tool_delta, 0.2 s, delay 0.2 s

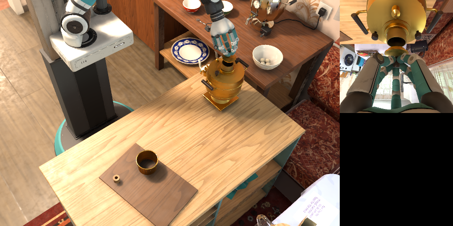R 282 1054 1136, 39 77 -51, 85 -52 -13, 13, tips 0 -16 146, 15 -5 146, 8 11 146, -9 11 146, -13 -4 146. Base. Camera 1373, 2 80 60, 100 -2 0

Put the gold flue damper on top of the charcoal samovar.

R505493503488491500487t498513492i479507486m491486490r515482485l511506494 B500500500
